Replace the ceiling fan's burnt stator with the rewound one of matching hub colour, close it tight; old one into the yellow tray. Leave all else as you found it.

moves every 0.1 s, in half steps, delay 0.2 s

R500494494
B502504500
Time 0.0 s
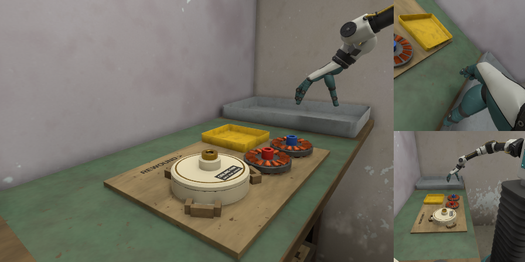C518 R603545466500600500411500546096t515488623i521606624m504606625r487607622l472604602e659458394

B508513501
B515525503
B522535504
B528544505
R495490488 B531549505
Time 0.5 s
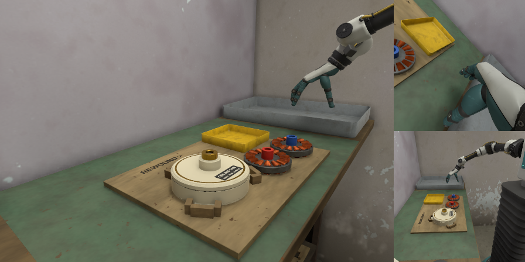C518 R592545461499600499411500546096t515488623i521606624m504606625r487607622l472604602e648458388

R502494490 B531551505
R509494495 B529548505
B526543505
B520533504
R507498499 B514522503
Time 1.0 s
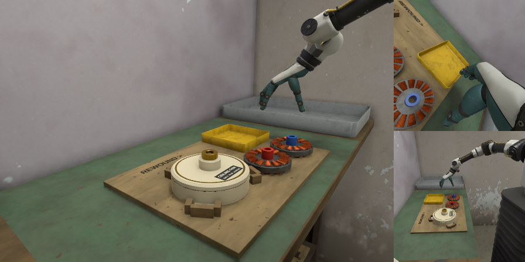C518 R561544443500600500410500544096t515488623i521606624m504606625r487607622l472604602e619457374

B507510501
hold
hold
hold
R495492491
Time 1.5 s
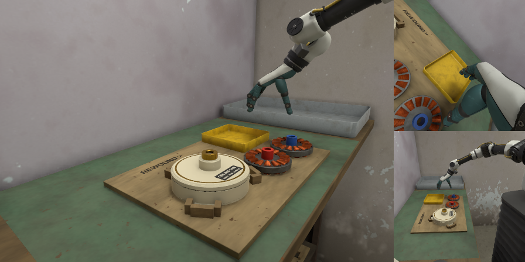C518 R556545441500600499410500544096t515488623i521606624m504606625r487607622l472604602e613459370

hold
hold
hold
hold
hold
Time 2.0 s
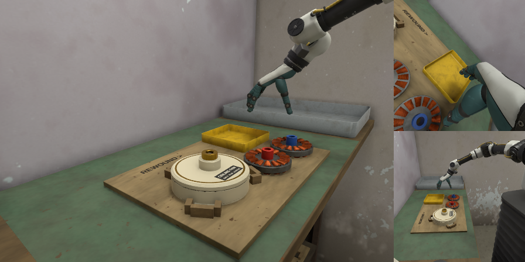C518 R555545440500600500410500543096t515488623i521606624m504606625r487607622l472604602e613458370

hold
hold
Ri501500500r500495501
Rm501500500r500472499l501485506
Ri502500500m502500500r501440477l505454502
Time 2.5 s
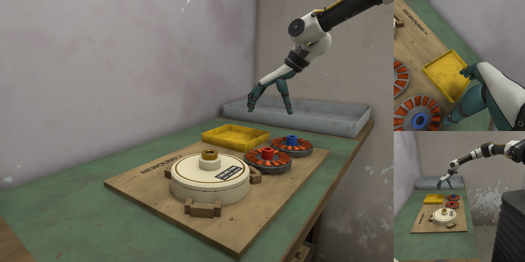C518 R555545440500600500410500544096t515488623i521606624m504606625r487606622l472604602e613459370

Rr502441452l507437478
Rr505465447l506452454
Rr502491467l504480458
Rl501498479
Rr500501497l500502494
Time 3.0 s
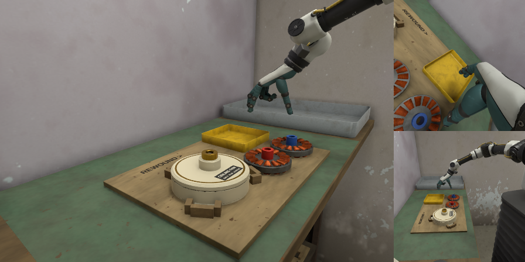C518 R555545440500600500410500544096t515488623i523606624m506606625r490540569l479538567e613459370

R497494494t500509501i501488501m500491500r500501498l501501496
R489494494t500512501i501485501m500488500
R476494492t500513501i500487500m500488500
R462494491t500512500i500489500m500488500
R451494488t500513500i500488500m500488500
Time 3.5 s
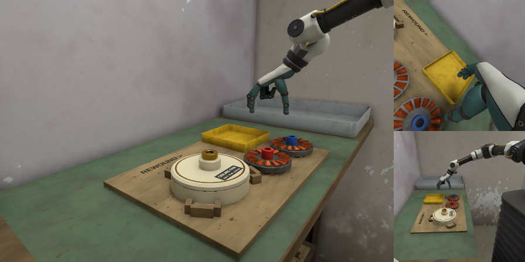C518 R553545440500600500410500543079t515499624i524591625m506595625r490540566l479539560e614464369

R440492482500502500500t500513500i500487500m500488500
R435488476501508499500t500512500i500494500m501488500
R429486464501518499500t500504500i500495500m501495500
R429482454500528500500t500502500m500495500
R432480443500536500500i500499500m500499500
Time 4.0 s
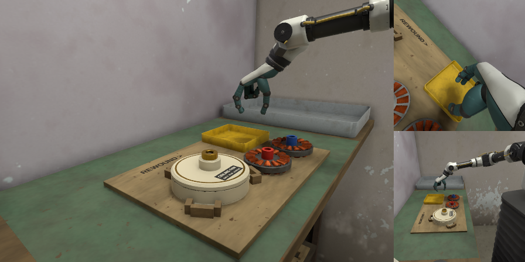C518 R537543435501600499413501549047t515516624i524578625m507578625r490540566l479539559e612480366

R434478433501544501500t501515498i499493499m499491498r500500499l500500499
R438478424501550501500t500502500i500498500m500498500r500499500l500499500
R444478418501556499500t501516497i499492499m500492498r500500498l500500499
R449478414501558499500t499495501i500503501m500503501r500500501l500500501
R453478413500560500500
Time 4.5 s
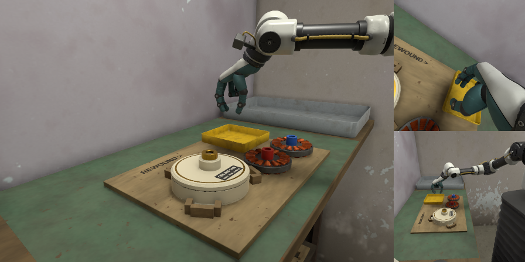C518 R521538418500600500439500579034t515523624i523572625m506572625r490540565l479539559e606499358

R460482412500558500500
R465484411500554500500t500496500
R472486412500548497500
R476490417499542496500
R479492424500536497500
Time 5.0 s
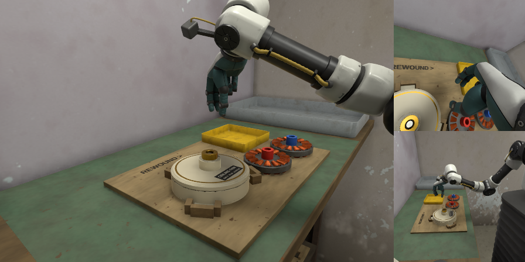C518 R511534395499600500485499599041t515519624i523575626m506575625r490540566l479539560e576525335

R483496431499530499500
R487498441499522499500
R491498451499516499500
R493498463500510497500
R495498477500506500500
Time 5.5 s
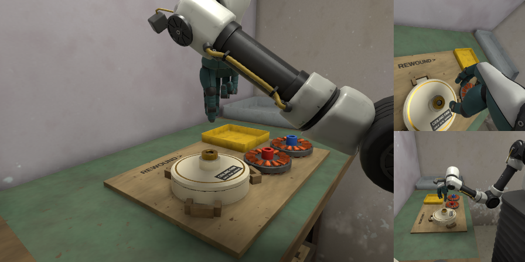C518 R507533378499600500511500599041t515518624i523575626m506575625r490540566l479539560e558529315

R498498486
hold
hold
hold
hold
hold
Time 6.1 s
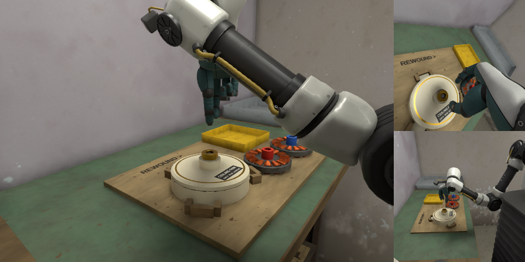C518 R506533375499600500513500599041t515518624i523575626m506575625r490540566l479539560e556530312

R499494496
hold
hold
R500496497
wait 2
R500514497501506499500
R500530497501516499500
R499542499500536500500
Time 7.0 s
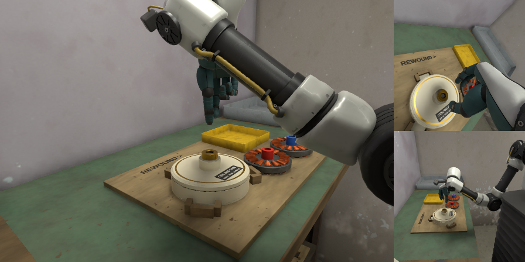C518 R506533375500600500515500599041t515518624i523575626m506575625r490540566l479539560e556530311

R499542499500550500500
R499540499500546500500
R500532500500530500500
R500516500500514500500
R501504499
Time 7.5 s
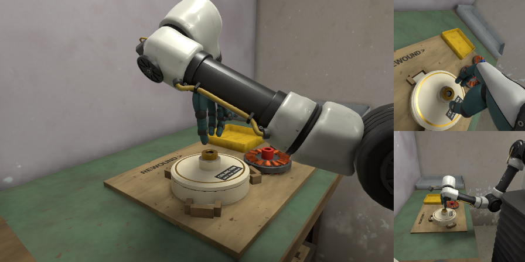C518 R506544375500600500546500589041t515518624i523575626m506575625r490540566l479539560e553529309

hold
R502496496500500500500
hold
R499500499
R497506500
R499514501
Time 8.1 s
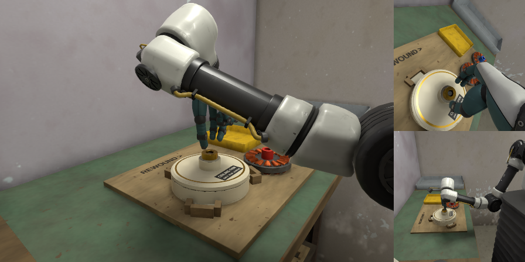C518 R506545375500600500548500587041t515518624i523575626m506575625r490540566l479539560e553529309

R500522500
R500526497
R500522497
R500514497
R500506497
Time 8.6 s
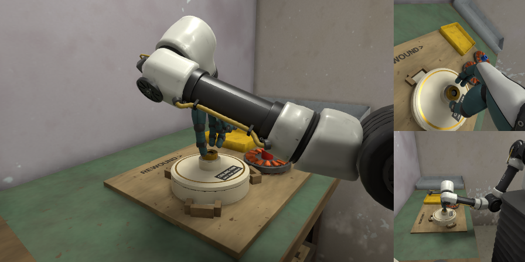C518 R506551376500600500548500588041t515518624i523575626m506575625r490540566l479539560e555530309

hold
hold
hold
Rt500505500i500493499m500495500
R500496500
Rt500505500m500495500
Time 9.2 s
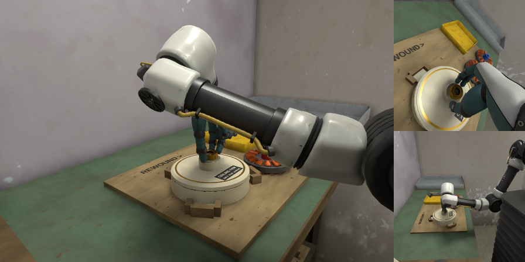C518 R506553376500600500548500588040t515519624i523574626m506574625r490540566l479539560e555530308

Rt500504500i501500500m500495500
Rt500504500i500501500m500495500
Rt500499500m500495500
Rt501507498i499496499m500496498r500500499l500500499
R500498497t502522493i499489497m500490495r500500497l500500497
Rt504536486i498482495m500483492l501500497
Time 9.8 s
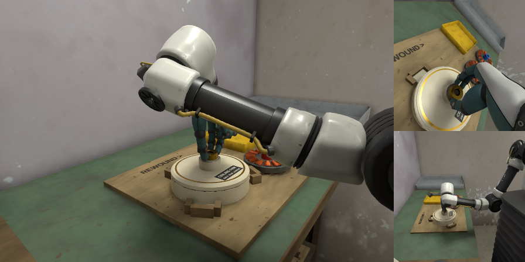C518 R506553376500600500548500588029t515524624i523569625m506568626r490540566l479539560e555530309

Rt504538484i498482495m499481492r500500497
Rt503531489i498485496m499484494r500500497l501501497
Rt502526492i499488497m499487495
Rt502526491r500500497
Rr500500497l500500498
hold
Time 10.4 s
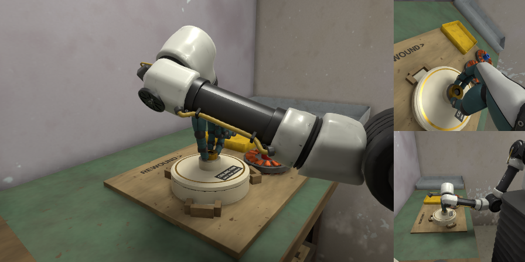C518 R506553376500600500548500588026t515526624i524567625m505567625r490540561l479540555e555530309

Rr500501497l500500498
hold
hold
R502494496500486500500i498487496r499501499l500501499
R502492493500472500500
R500492492500466500500
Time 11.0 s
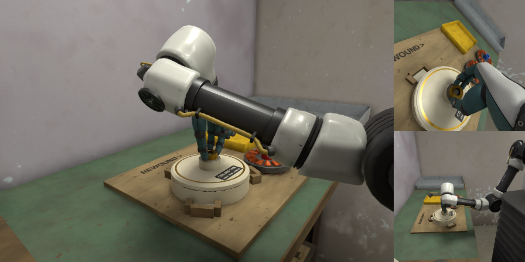C518 R506553376500600500545500589026t515526624i524568625m505567625r490541557l479540552e556530308

R499492493500462500500t502530489i497485495m500485494r500501499l500501499
R499494493500458500500t502533487i497482495m500483493
R499494493501452501500t503536484i497480493m500481491r500501499
R500494494500428500500
R502494496500402500500i497479493r500501500
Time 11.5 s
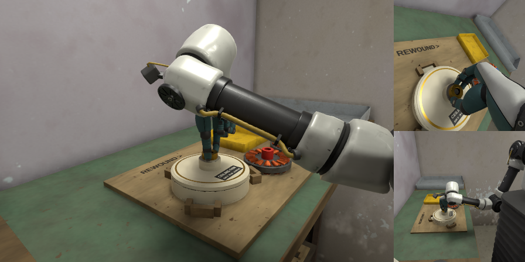C518 R506552375500600500512500599025t516528624i524569625m505568625r490542556l478542551e564533307

R502494496499390501500t502534485
R502494496499386501500
R500494494499390501500
R500494494499394501500
R499494493499396501500
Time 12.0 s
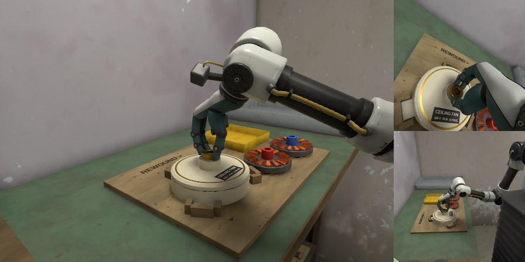C518 R506552376501600500427500568025t515528624i524568625m505568625r490543556l478542551e590530323

R499494493499396501500
R499494493499398501500
R500494494499400501500
R500494494499400501500
R500494494497398500500t506536484i498481493
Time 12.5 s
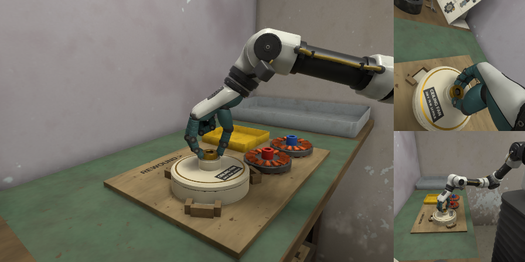C518 R506552376500600501401501484025t513527624i523567625m505568625r490543556l478542551e600513347

R500494494497398500500
R499494493500394500500
R499492493500396500500
R500492492497434500500
R500492492
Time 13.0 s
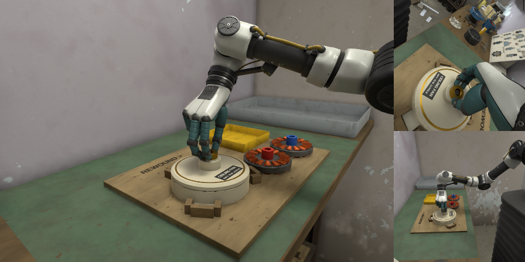C518 R506552376500600501453501412025t513526624i524566625m505567625r490543556l478542551e576513350

R502492493500496500500t507538483i497483494m500483492
hold
Rt506536485i497484494m500483493
Rt503518495i499492498m501492497
R500494492499504499500t500499500i501500500m501500500
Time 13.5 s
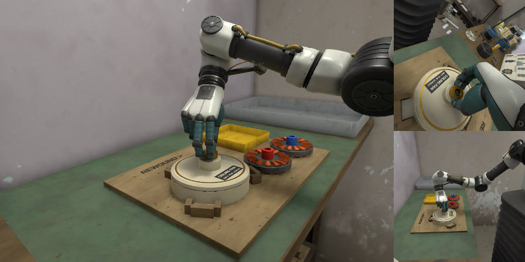C518 R506552376500600500463500407025t513526624i524566624m505566625r490543556l478542551e572513349

R500494492499506499500t500498500i501502500m500502500
R502494493500510500500t500497500i500505500m499505500
R502496496500538500500t501495499i500508500m500508500r500498502l500499502
R501496499500576500500t502497499i499505500m501505500r500497504l501498503
R504496499500600500500t503498500i500503501r500498506l501498506
R503496497500604500500t502501501l500499504
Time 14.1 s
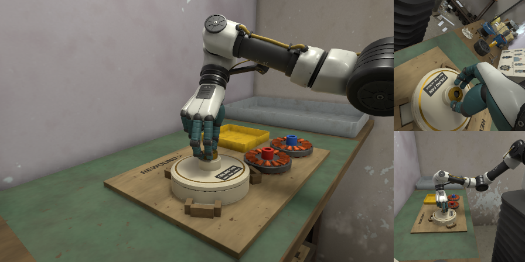C518 R506552375500600500445500416038t513519624i524572625m505573625r490542557l478541552e582513350

R500498497500604500500r500500503
R499498496501598501500r500500502l500500502
R497496497501598501500t500501500r500500502
R497496497501598501500r500500502
R497498497501600501500r500500502l501500502
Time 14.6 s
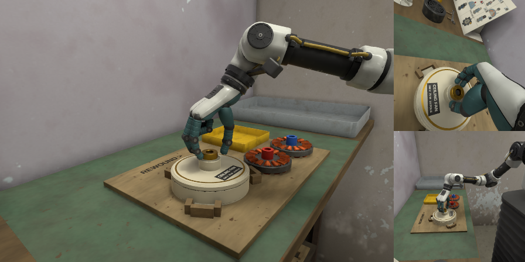C518 R506552375501600500400501491039t515519625i524574626m506574625r490540563l478540557e602515345

R499498499500604500500r500500502
R499498499501606499500
R499498499501608499500
R497498497500612497500
R499498499500614497500
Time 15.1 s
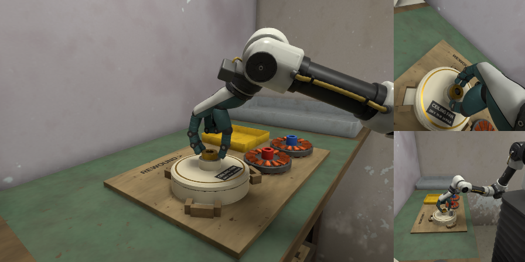C518 R506552375499600499432500574039t515520624i524574626m506574625r490540566l479540559e586532319

R497498497500612497500
R499498499500610497500
R499498499500608497500
R500496497502576496500
R499496496500534497500
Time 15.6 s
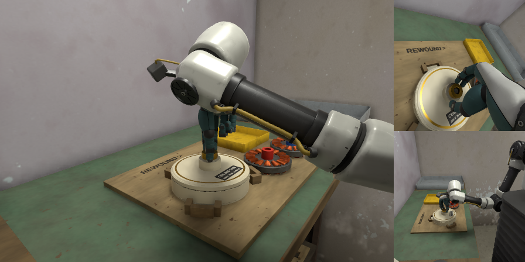C518 R506552375499600499525501597039t515520624i524574626m506574625r490540566l479540560e559531308

hold
R502496496500500500500
hold
Rt500505500i499494500m500496500
hold
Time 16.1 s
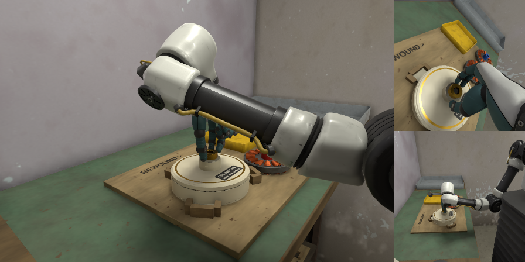C518 R506552375500600500548500588039t515520624i524574626m506574625r490540566l479540560e555530308

Rt500505500i500499500m500496500
R500498497t500504500m500496500
Rt500502500i500496499m500499500
Rt501516496i499488498m500493498r500500498l500500499
Rt503530489i498481495m500486494r500500497l500500497
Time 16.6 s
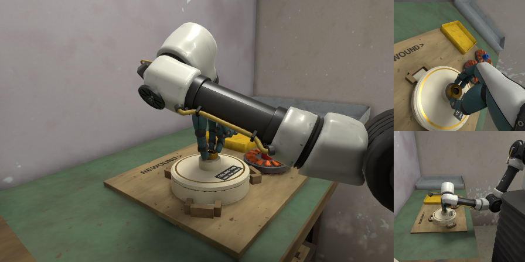C518 R506552375500600500548500588030t516526625i524572626m506570625r490540566l479540560e555530308

Rt504537483i497477493m499481492
R500498497500488500500t504535484m499483493r500500497
R500498497500454500500t503526489i497482494m500487495r500500497l501501498
R500498497500420500500t502522492i497484495m501489496l501501498
R500498497500396500500r500500497l501501498
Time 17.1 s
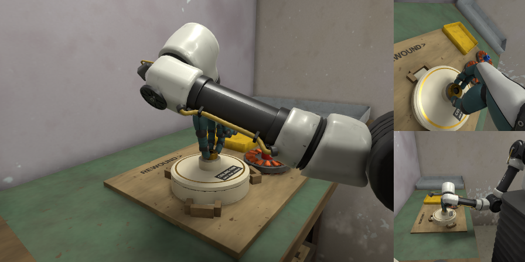C518 R506552375500600500536500593025t515529623i524570626m505568624r490540562l479540556e558531307

R500498497500386500500t503523492l500500498
R499496496501382501500t503525491i498483495r500501497l500500498
R497496494501384501500t503524492l500500498
R497496494499386501500
R496496493499392501500t503523492r499501498l500501498
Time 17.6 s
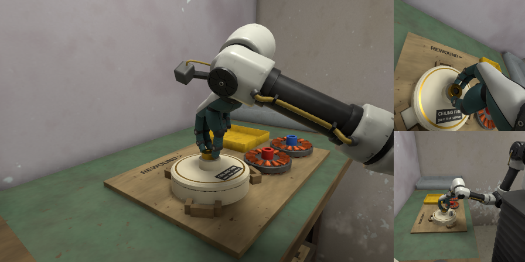C518 R507552376501600501442500581025t515529623i524570625m506568625r490541558l479541553e585532317

R496498493499396501500
R498498491499398501500t505523492i498485496
R498496491497398500500
R498496491497400500500
R499498490497402500500
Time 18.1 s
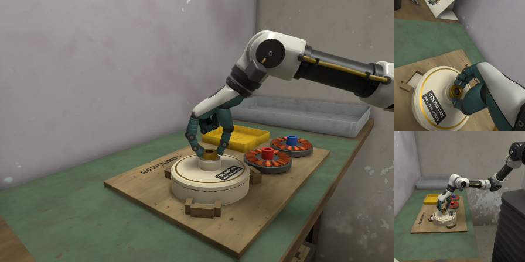C518 R506552376501600501400501501026t512528623i524569625m506569625r490542556l478542551e602515344

R499498490497400500500t508524492r500501500
R499496490497398500500
R500498492497390500500
R502496490497396500500t508525492i498488497m500491497
R503496489497434500500
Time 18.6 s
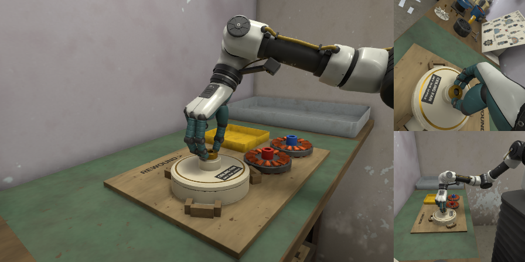C518 R506552376500600501438501422026t514526624i524568625m506567624r490543556l478542551e582513350

R503496489497474500500
Ri498489497m500494498
Rt504525492
Rt504523493i499490497m500495498
Rt502511498i500495499m500497499
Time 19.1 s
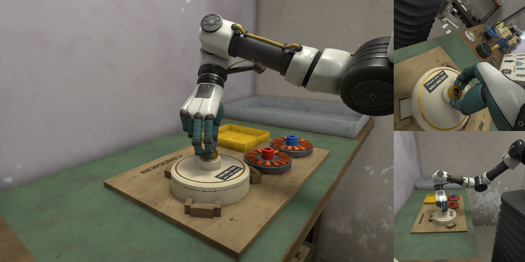C518 R505552376499600501463500407026t516525624i523567625m506566624r490543556l478542551e572513350

R505498490499502499500t501500500i501500500m501500500
R503498492499506499500t501498500i500503500m500502500
R503498494499512499500t501497499i500506500m500505500
R503498497499538499500t501497499i500506500m500507500r500499502l500499501
R501498499501576499500r500497503l500499503
R503498497500600500500t500499500m500503501r500498506l500499503
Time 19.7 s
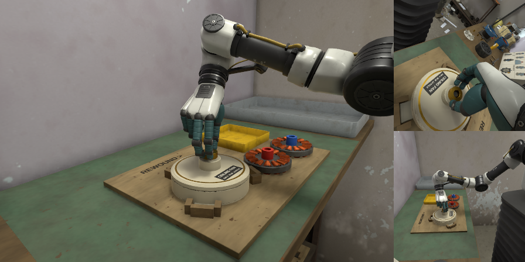C518 R506552375500600500457500410035t516520624i524571625m506569624r490543556l478542551e576513350

R503496497500604500500t500501501m500501501r500499504l501498506
R502496496500600500500r500500503l500500504
R499496496501600501500i500501500r500500502l500500503
R497496497501598501500r500500502l500500502
R497498497501598501500r500500502
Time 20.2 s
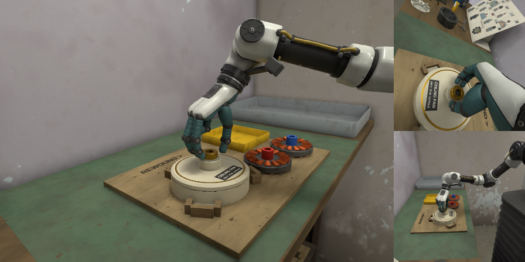C518 R506552375501600500403501474039t516519625i524573625m506573625r490540562l478540557e601513347

R497498497501602501500r500500502
R499498499500604500500r500500502l501500501
R497498500501606499500
R499498499500606497500
R499498499500610497500
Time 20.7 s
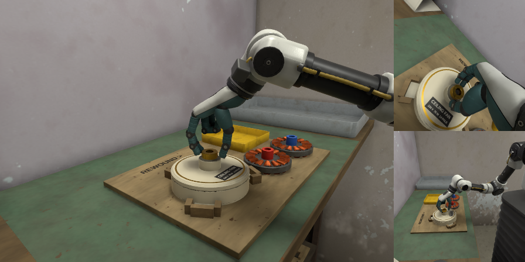C518 R506551375499600499420500560039t516520625i524574625m506574625r490540565l479539559e592529324

R499500499500612497500
R497500497500612497500
R499498496500612497500
R500496497500608497500
R497496497500576497500
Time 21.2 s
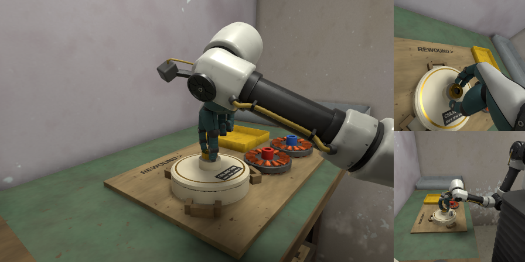C518 R506552375498600500506501600039t516520625i524574625m506574625r490540566l479539560e564533307

R497496497499534496500
hold
hold
R502496496
hold
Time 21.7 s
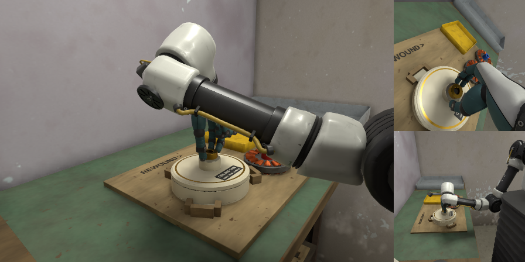C518 R506552375500600500548500587039t516520625i524574625m506574625r490540566l479539560e555530308

Rt499506500i500496501m500495500
hold
Rt500506500i500495500m500495500
Rt500504499i499497499m500498499
Rt501515495i499491497m500492497r500500498l500500498
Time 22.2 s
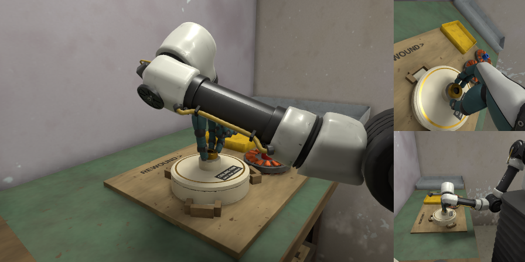C518 R506552375500600500548500588031t515525625i524572626m506570626r490540566l479539560e555530308

Rt503527490i498485496m500487495r500500497
R500496497501486501500t505537483i497479493m499481492l501500497
R500496497501452501500t506541479i497476492m499478490r500500497
R501496499500420500500r500500497l501500498
R501496499500398500500t505539481i497475492l500500498
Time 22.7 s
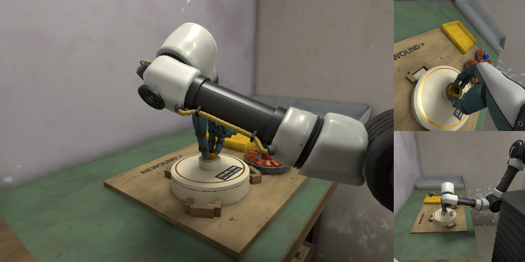C518 R506552375500600500542500591025t515529623i524571625m506568625r490540563l479539557e558531307

R499496499500388500500t505536483i497477493m500480492r500500497l500500498
R499496499501384501500t504531487i497481495m500483494l500500498
R497496497501386501500t504527490i497483496m500486495r500501497l500501498
R497496494500390500500t503522492i497486496m500488495l500501498
R496496493497394500500t503517494i498488497m500490496l500501498
